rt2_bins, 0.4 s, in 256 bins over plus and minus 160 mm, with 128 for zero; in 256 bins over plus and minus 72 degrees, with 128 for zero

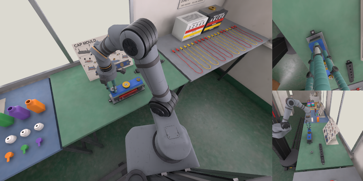R 441 259 133, 0 -1 -100, 74 67 0, 33. Base. Head -8 57. Camera 10 159 743, 54 -7 -84, -13 -99 0

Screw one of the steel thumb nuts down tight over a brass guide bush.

0 129 128 128 128 128 46 200 128 128 128 128 128
